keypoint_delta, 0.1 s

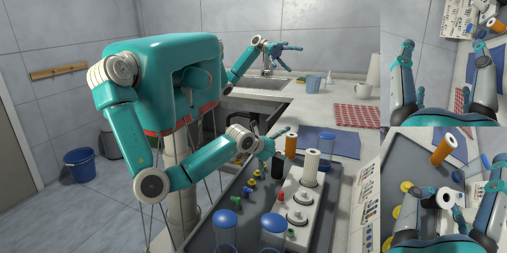R 272 462 756, 70 57 43, 53 0 -85, 38, tips 0 -25 124, 96 0 109, 0 27 124, -96 0 108. L 434 204 1174, 39 23 -89, -87 41 -28, 126, tips 0 73 123, 73 0 123, 0 -73 123, -73 0 123. Base. Camera 566, -3 40 91, 100 7 0

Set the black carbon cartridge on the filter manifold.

R500500500510501485492501514t500511495i499500501m500484493r501500501 L500500500 B500500500
